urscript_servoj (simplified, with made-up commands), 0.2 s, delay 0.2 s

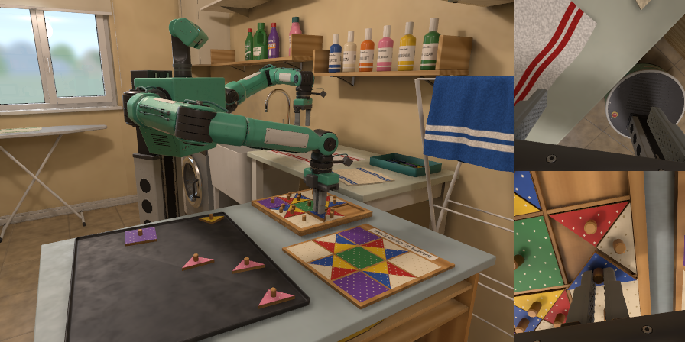R joints 88 25 -100 75 -89 79 -10, 691 -135 45, -1 -1 -100, 86 -50 0, 11. L joints -9 105 17 127 106 -87 40, 406 412 221, 0 0 -100, 0 -100 0, 110. Torso joints 640. Base. Camera 1021 -1093 439, -48 84 -26, 87 50 -1
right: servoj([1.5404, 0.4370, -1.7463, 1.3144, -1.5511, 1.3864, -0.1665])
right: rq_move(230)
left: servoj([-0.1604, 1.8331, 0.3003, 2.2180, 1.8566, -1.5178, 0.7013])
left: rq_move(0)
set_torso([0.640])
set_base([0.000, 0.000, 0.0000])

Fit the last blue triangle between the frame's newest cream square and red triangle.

right: servoj([1.5322, 0.4323, -1.7481, 1.3049, -1.5555, 1.3791, -0.1707])
right: rq_move(255)
left: servoj([-0.1617, 1.8342, 0.3007, 2.2174, 1.8569, -1.5169, 0.7010])
set_base([0.000, 0.000, 0.0004])
